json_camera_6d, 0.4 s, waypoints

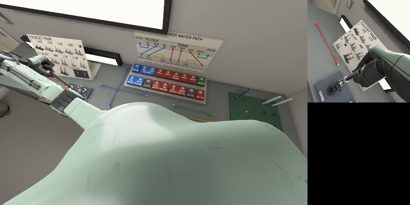R -688 -198 689, 2 35 94, -28 -90 34, 8, tips 19 38 148, 22 77 150, 8 53 82, -13 49 73. Base. Camera 1641, 0 -41 -91
{"arm": {"position": [-0.688, -0.198, 0.689], "rotation": [-0.960, 0.268, -0.077, -0.278, -0.898, 0.342], "gripper": 0.008, "thumb": [0.019, 0.038, 0.148], "index": [0.022, 0.077, 0.150], "middle": [0.008, 0.053, 0.082], "ring": [-0.013, 0.049, 0.073]}, "base": [0.000, 0.000, 0.000]}

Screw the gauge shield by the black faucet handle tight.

{"arm": {"position": [-0.688, -0.197, 0.689], "rotation": [-0.960, 0.268, -0.077, -0.278, -0.897, 0.343], "gripper": 0.000, "thumb": [0.004, 0.046, 0.149], "index": [0.036, 0.070, 0.150], "middle": [0.008, 0.053, 0.086], "ring": [-0.013, 0.049, 0.076]}, "base": [0.000, 0.000, 0.000]}
